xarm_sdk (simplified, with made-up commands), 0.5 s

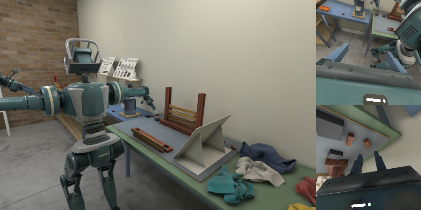R 229 -791 88, -45 -40 -80, 67 -75 0, 34. L 363 258 368, -3 -86 -51, -100 4 0, 110. Base. Camera -1100 391 620, 71 -66 -26, -67 -74 3
right.set_servo_cartesian([228.5, -790.7, 87.8, -179.8, 36.8, 41.8])
right.set_gripper_position(259)
left.set_servo_cartesian([362.8, 258.1, 367.7, -179.5, -59.0, -92.8])
left.set_gripper_position(850)
base.move(0.0, 0.0, 0.0)

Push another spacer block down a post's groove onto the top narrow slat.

right.set_servo_cartesian([220.4, -795.2, 55.3, -179.8, 36.9, 40.5])
left.set_servo_cartesian([362.3, 258.0, 367.8, -179.4, -59.0, -92.9])
base.move(-0.1, 0.0, 0.0)
